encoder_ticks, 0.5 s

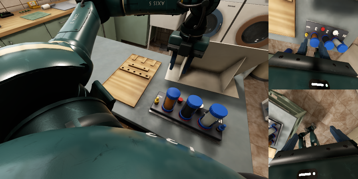R joints 0 122 12 124 -58 82 -123, 327 -336 294, 1 -1 -100, -38 -92 1, 110. L joints 105 50 -94 108 -78 95 -101, 431 212 242, 0 0 -100, 36 -93 0, 38. Torso joints 431. Base. Head 50 49. Camera 80 59 516, 42 50 -76, 76 -65 0
2048,3438,2187,3454,1393,2975,651,110,3244,2620,984,3277,1158,3127,898,38,431,0,0,2048,2612,2608

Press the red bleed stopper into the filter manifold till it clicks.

2048,3438,2187,3454,1393,2975,651,110,3261,2722,999,3350,1173,3162,875,38,431,0,0,2048,2610,2608
